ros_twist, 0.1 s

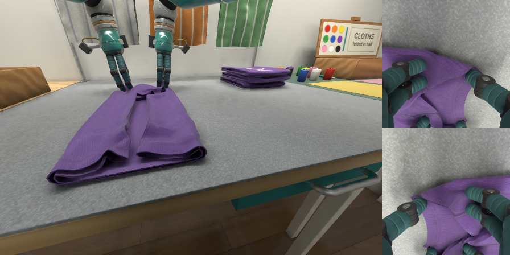R 681 -53 801, -5 15 -99, -100 0 5, 45, tips 0 -31 145, 12 30 147, -12 31 146. L 680 58 800, -5 -16 -99, 100 0 -5, 45, tips 0 32 145, 12 -31 146, -12 -30 147. Base. Head -15 28. Camera 177 -24 887, 85 -23 -47, -26 -97 0

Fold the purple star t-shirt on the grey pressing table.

right_twist: {linear: {x: 0.000, y: 0.000, z: 0.000}, angular: {x: 0.00, y: 0.00, z: 0.00}}
right_gripper: {position: 0.045}
right_thumb: {thumb_x: 0.000, thumb_y: 0.000, thumb_z: 0.000}
right_index: {index_x: 0.000, index_y: 0.009, index_z: 0.000}
right_middle: {middle_x: 0.000, middle_y: 0.000, middle_z: 0.000}
left_twist: {linear: {x: -0.005, y: 0.001, z: -0.011}, angular: {x: 0.00, y: 0.00, z: 0.00}}
left_gripper: {position: 0.045}
left_thumb: {thumb_x: 0.000, thumb_y: 0.000, thumb_z: 0.000}
left_index: {index_x: 0.000, index_y: 0.000, index_z: 0.000}
left_middle: {middle_x: 0.000, middle_y: 0.000, middle_z: 0.000}
cmd_vel: {linear: {x: 0.000, y: 0.000}, angular: {z: 0.00}}
head: {pan: 0.00, tilt: 0.00}
